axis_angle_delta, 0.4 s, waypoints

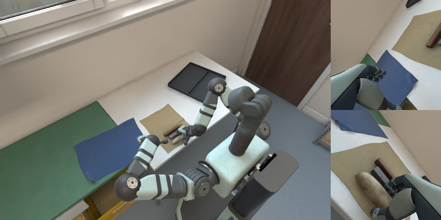R 389 -10 799, 1 1 -100, 100 0 1, 41, tips 13 13 105, 18 69 106, 3 65 105, -11 64 103. L 428 231 898, 1 0 -100, -99 15 -1, 81, tips 13 11 103, 18 -89 104, 3 -90 106, -11 -90 102. Base. Camera -92 504 1875, 51 -41 -76, -63 -78 -1

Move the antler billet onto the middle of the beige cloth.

right position: 0.5 0.0 0.0; rotation: 0.00 0.12 0.99 0.4; gripper: 3.6; thumb: 0.0 0.6 0.0; index: 0.0 0.0 0.0; middle: 0.0 0.2 0.0; ring: 0.0 -0.4 -0.1
left position: 0.1 0.1 0.0; gripper: 8.0; thumb: 0.0 0.0 0.0; index: 0.0 0.0 0.1; middle: 0.0 0.0 0.0; ring: 0.0 0.0 0.0
base: 0.0 0.0 -0.1
